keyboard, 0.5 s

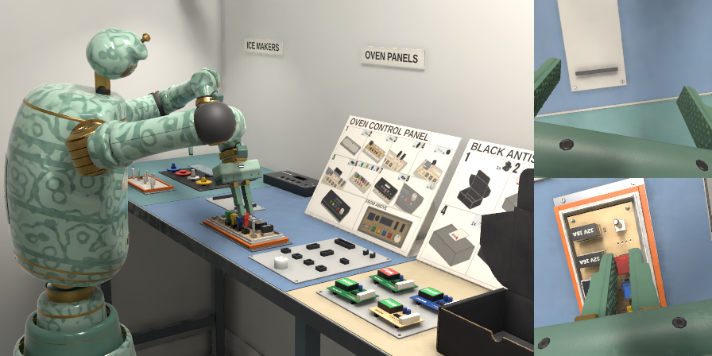R -54 483 1691, 21 92 -34, -85 0 -53, 13. L -163 403 2067, 10 91 -40, -97 0 -23, 110. Base. Camera 556, 0 23 97, 100 0 0

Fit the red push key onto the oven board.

R> d1 f7 x6
